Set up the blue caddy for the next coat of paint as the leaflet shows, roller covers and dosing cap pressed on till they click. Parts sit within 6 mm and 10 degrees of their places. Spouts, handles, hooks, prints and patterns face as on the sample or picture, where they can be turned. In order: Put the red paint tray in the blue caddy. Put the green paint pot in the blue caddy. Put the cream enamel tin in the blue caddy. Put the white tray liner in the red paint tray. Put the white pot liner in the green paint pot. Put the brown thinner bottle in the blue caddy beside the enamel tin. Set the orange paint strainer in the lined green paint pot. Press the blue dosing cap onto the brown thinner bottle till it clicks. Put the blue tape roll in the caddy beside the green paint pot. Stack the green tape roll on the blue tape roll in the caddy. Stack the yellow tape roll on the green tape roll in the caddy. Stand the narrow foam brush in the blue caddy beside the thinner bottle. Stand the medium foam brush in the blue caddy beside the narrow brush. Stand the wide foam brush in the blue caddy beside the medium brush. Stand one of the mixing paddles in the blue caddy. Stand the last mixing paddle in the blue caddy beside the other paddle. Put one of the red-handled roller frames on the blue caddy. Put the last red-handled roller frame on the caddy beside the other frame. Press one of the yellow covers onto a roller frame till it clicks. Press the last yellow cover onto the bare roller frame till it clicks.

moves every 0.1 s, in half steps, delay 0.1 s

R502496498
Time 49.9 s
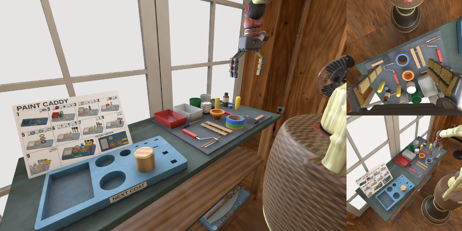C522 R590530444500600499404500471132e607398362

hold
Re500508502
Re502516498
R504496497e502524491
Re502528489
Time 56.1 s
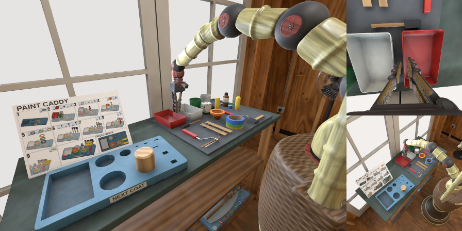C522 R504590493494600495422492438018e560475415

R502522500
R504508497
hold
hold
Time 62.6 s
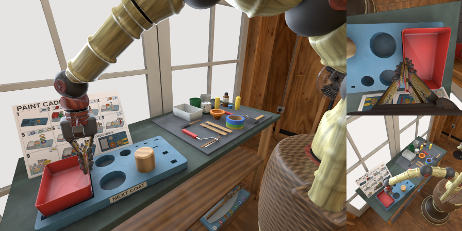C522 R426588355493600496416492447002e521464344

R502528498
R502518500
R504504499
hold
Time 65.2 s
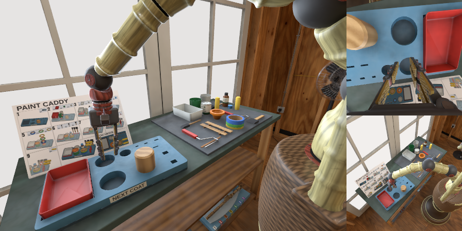C522 R440585379492600499412493453044e530456355

R564490597506510499540
R565490599506510499540
R565490599506510499540
R565490599506510499533
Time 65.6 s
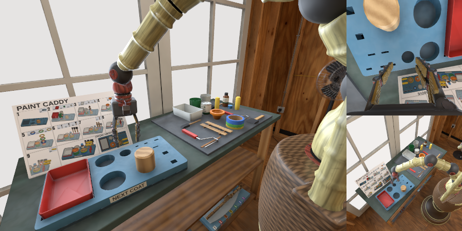C522 R453584399493600503409495459080e537452363

R564490597506510499500
R564492597506510499500
R565490599506508501500
R563490600506508501500
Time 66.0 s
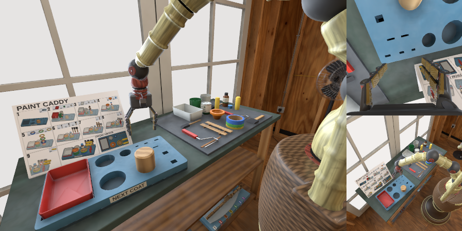C522 R465583418493600507407496465104e543450371

R565490599506510499500
R564490597506510499500
R565490599506510499500
R565490599506510499500
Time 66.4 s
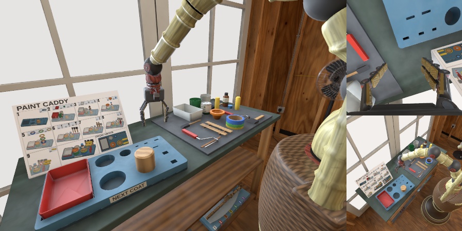C522 R478581438494599510404497471104e550449380

R564490597506510499500
R564490597506510499500
R564490597506510499500
R565490599506510499500
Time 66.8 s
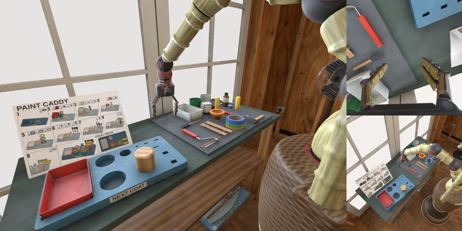C522 R490580458495599513403498477104e555450388

R565490599506510501500
R565490599506510501500
R564490597506508499500
R564488597506508499500
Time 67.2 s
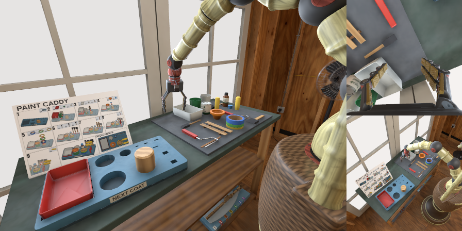C522 R503579478496599517401499484104e561453397

R564490597506510499500
R564490597506510501500
R564490597506510501500
R565488599506510501500
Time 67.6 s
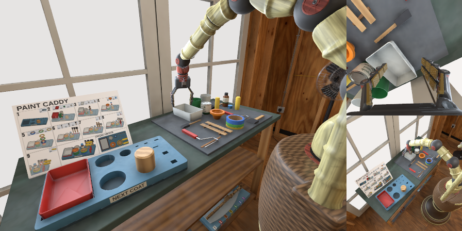C522 R515578498497598520400499490104e566458406

R564490597506510499500
R564492597506510499500
R562490598506508499500
R564490595506508499500
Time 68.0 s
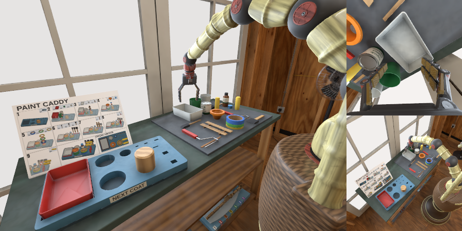C522 R526577516499597522400500496104e570463413

R558490586506508501500
R552492575504508501500
R539492553504506501500
R526492536504504499500
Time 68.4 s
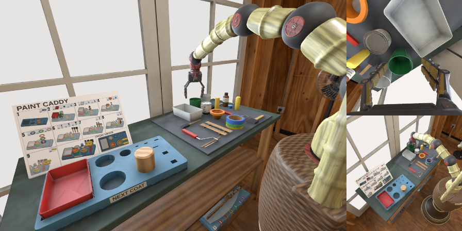C522 R538576534500597525400499502104e576474423

R514494518
R508494509
hold
hold
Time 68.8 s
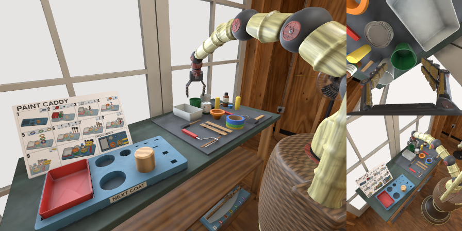C522 R539576537501597526400500503104e576476425

hold
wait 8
R504508497
R504522499
R504540499
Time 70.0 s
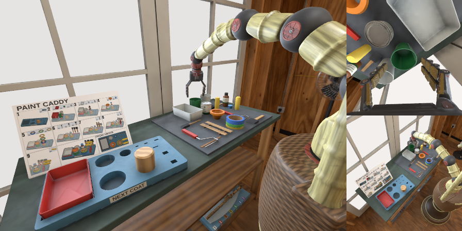C522 R539577537501597526400500503104e576477425

R504546501
R504540499
R504524499
R502508498
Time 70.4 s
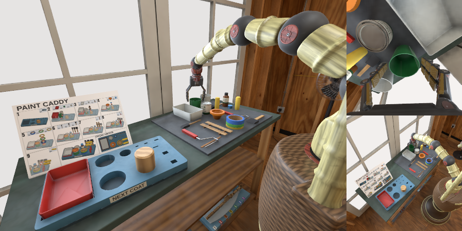C522 R540586537501597526400500503104e576482427

hold
hold
R504496497500500500484
hold
hold
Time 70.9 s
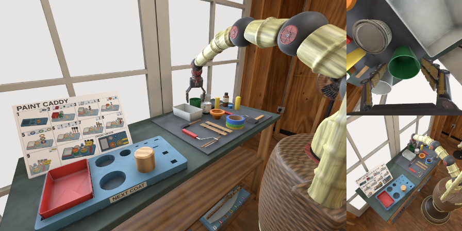C522 R540587537501597526400500503104e576482427

hold
hold
hold
hold
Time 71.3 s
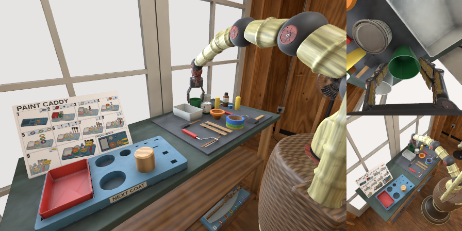C522 R540587537501597526400500503090e576482427

hold
R502480498500500500497
R502462498
R501428496502502502500
R502404491505506503500
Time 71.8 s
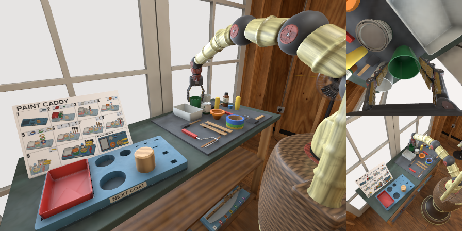C522 R539581537501597526400500503090e576478426

R494384479509506504500
R486386462509506504500
R473404436507502503500
R465426419
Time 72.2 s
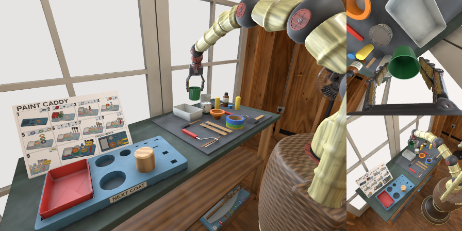C522 R537562532499595531400497506090e577465419

R456454403496498501500
R452472395494496499500
R450488392491494498500
R450494392493494495500
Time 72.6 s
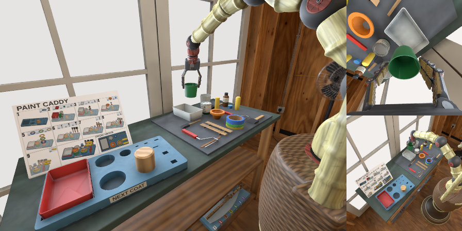C522 R527553511499595530400497504090e575448403

R449498390493494495500
R449500388493492497500
R449498390493492497500
R451496389493490497500
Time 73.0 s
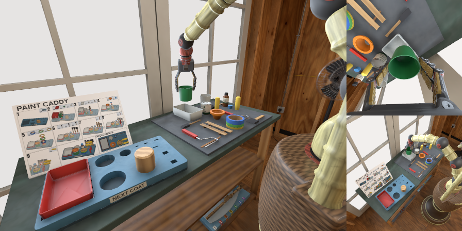C522 R516553489500596527400500499090e571441392

R451498389493490497500
R449498390496490499500
R449498390496490499500
R449496390496488499500
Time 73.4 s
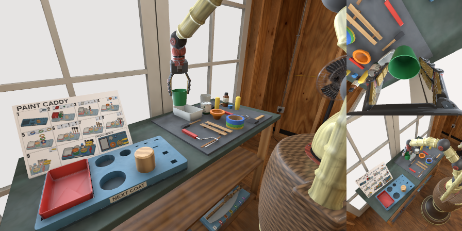C522 R507553470500597525400502493090e569437384

R450496392498488498500
R449498390498488498500
R449498390498486498500
R449496390498486500500
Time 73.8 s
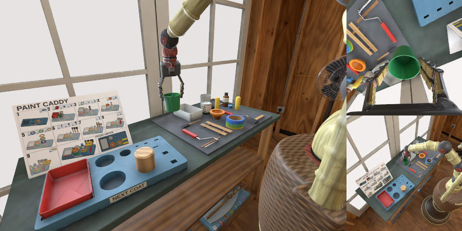C522 R496553448500597524401503485090e566433373

R450496392498486502500
R450496392498486502500
R450496392500486502500
R449496390500484502500
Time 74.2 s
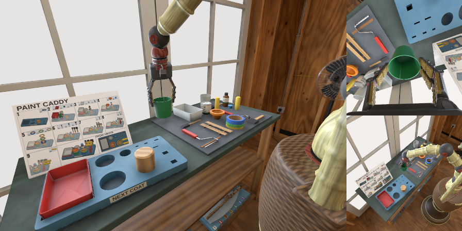C522 R485553427497597524403503475090e564431363

R449496390500484502500
R447494390498484502500
R449496390499486504500
R449498390501486504500
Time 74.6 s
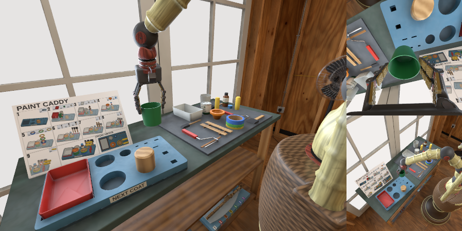C522 R473553402493597524407502464090e561429352

R449496390501484504500
R450496392499484506500
R450496392499486506500
R452498391499486506500
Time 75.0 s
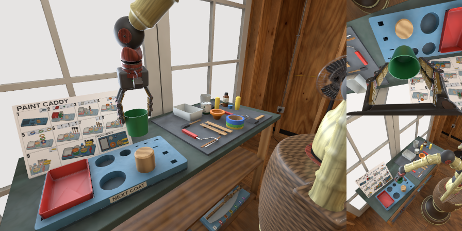C522 R462553381487596524411500455090e558430343

R449504390499486506500
R452516393499486506500
R454538401498490502500
R460556412498492500500
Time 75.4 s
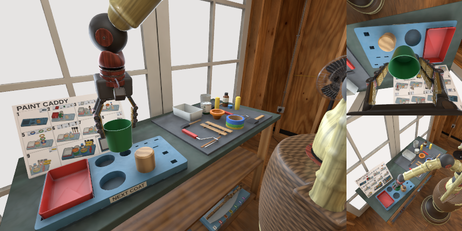C522 R452557360483596523415497447090e552433336

R471576436497496496500
R484578460499500496500
R495564483499502496500
R500544492
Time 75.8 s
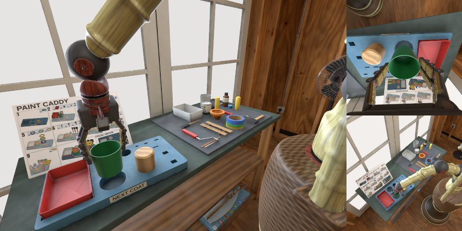C522 R447571351485596523416500446090e544440333

R502520498498500500500
R504510499
R502500500500500500500
hold
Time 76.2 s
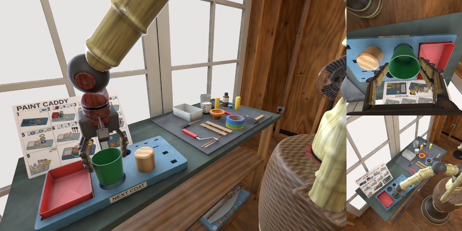C522 R447576351486597522416500446090e540443332

hold
hold
hold
hold
hold
R504496499
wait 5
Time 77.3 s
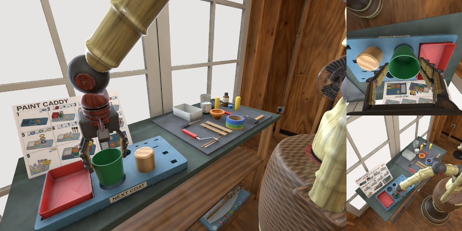C522 R447576351486597522416500446090e540443332

R502504502
R502512502
R504522501
R504526499
R504532499
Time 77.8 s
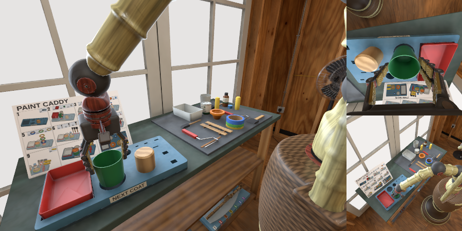C522 R447579351486597522416500446090e538446333

R504534497
R504528497
R502518498
R502506500
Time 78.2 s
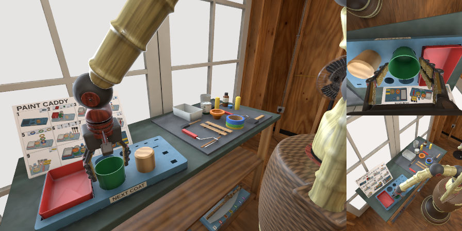C522 R448586351486597522416500446090e536449333

hold
hold
R504498499500500500514
hold
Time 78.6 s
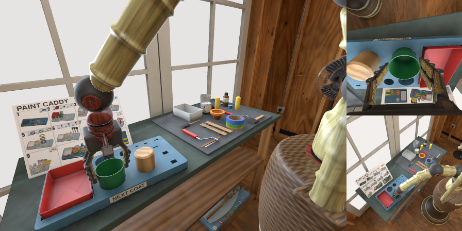C522 R447587351486597522416500446090e536449333

hold
hold
hold
R502494498
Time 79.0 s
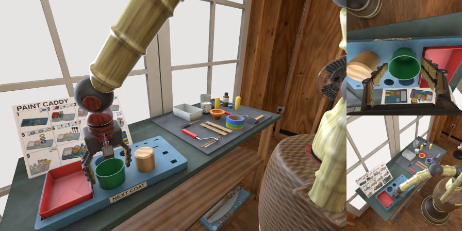C522 R448587351487597522416500446104e536449333

hold
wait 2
R502482500
R504466501
R507446507
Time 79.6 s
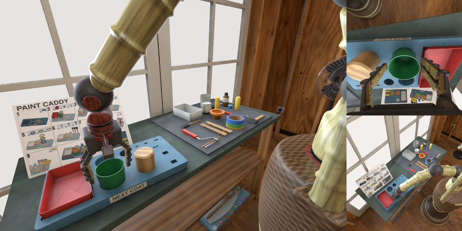C522 R448586351487597522416501446104e536449333

R518440517500500498480
R531438541498500498500
R546446566
R556454585498498498500
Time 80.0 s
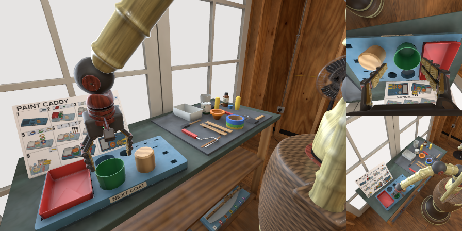C522 R451575356487597521416500446104e544440336

R561460592497498496500
R564470593497498495500
R564476593497500496500
R566484595497500496500
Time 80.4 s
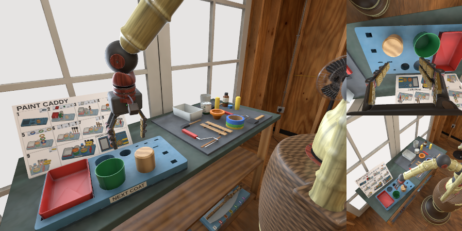C522 R463568375488598518417500445084e553434345

R566486597497500496500
R566492597497498496500
R564494597499498496500
R566498597499498496500
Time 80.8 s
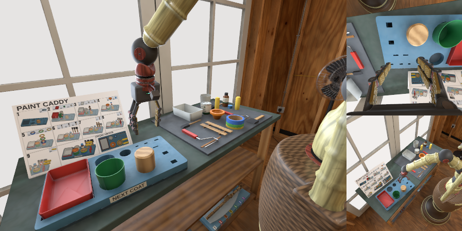C522 R476566394489598515417500444084e560431353

R566498597499498496500
R566496597498500498500
R568496596497500496500
R568496596
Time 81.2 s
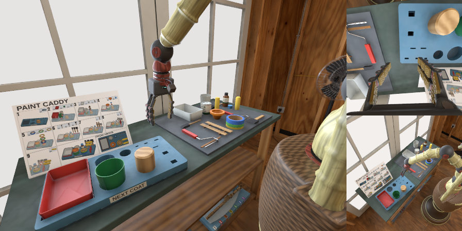C522 R487566411491599513418500443084e564431360

R566496597499498496500
R566496597497498496500
R566496597497498496500
R566498597
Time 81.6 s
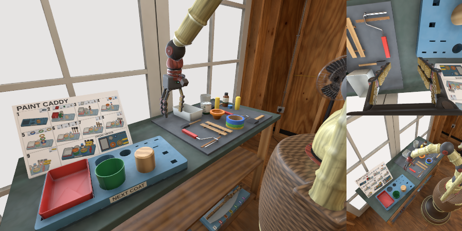C522 R502566433493599510418500442084e569432372

R566498595499498496500
R566498595497498496500
R566498597
R566502597499500496500
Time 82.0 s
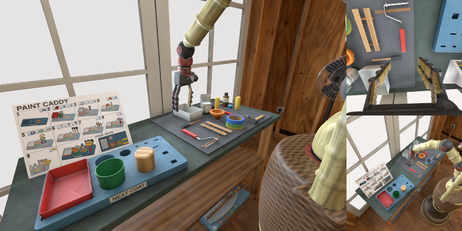C522 R515566452494600507419500441084e573436382

R568504594499498496500
R566504595497498496500
R566508595
R564510595499500496500
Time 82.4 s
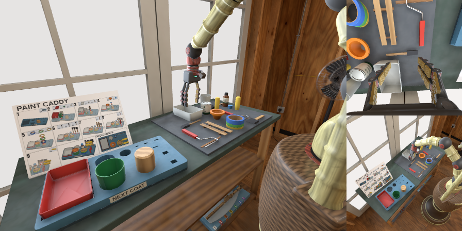C522 R528568472496600505420499440084e577442394

R566512595499498496500
R566512595497498496500
R566516595
R564516595500498498500
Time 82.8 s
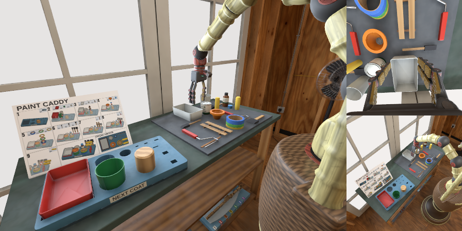C522 R540571491498600502421499439084e581451407

R565516591499498496500
R560512584499498496500
R551512573
R537508554500500500500
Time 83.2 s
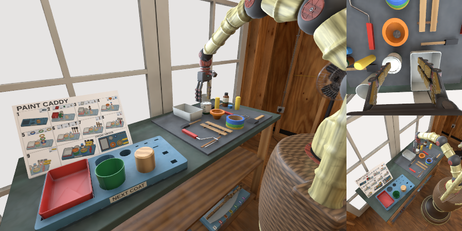C522 R552575509499600500421500438084e584462419

R527504535500500500500
R516500517
R510496508
hold
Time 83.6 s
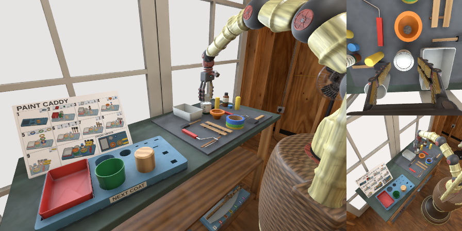C522 R557576516499600500421499438084e586467422

R502496500
hold
hold
hold
